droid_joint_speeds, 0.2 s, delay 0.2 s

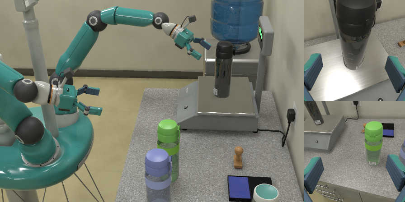R joints 31 -33 127 60 46 96, 382 -300 307, 90 31 -32, 28 -95 -11, 96. L joints -10 28 69 0 27 158, 721 145 286, 82 -32 -47, -36 -93 0, 96. Torso joints 497. Camera 698 -1375 963, -12 85 -51, 99 11 -4

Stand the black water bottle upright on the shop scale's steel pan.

[0.00, 0.00, 0.00, 0.00, 0.00, 0.00, 0.00, 0.00, -0.14, 0.11, 0.01, 0.02, -0.01, 0.00, 0.000]
